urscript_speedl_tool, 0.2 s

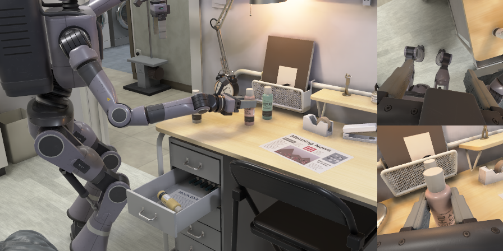R 207 581 1643, 89 16 43, 43 -1 -90, 38. L -133 358 1905, 0 100 0, 28 0 -96, 94. Camera 944, -1 38 93, 100 4 0

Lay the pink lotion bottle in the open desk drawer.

speedl(in_tool([0.039, -0.003, -0.040, 0.00, 0.00, 0.00]), a=5) # right
rq_move(168) # right
speedl(in_tool([0.000, 0.000, 0.000, 0.00, 0.00, 0.00]), a=5) # left
rq_move(0) # left
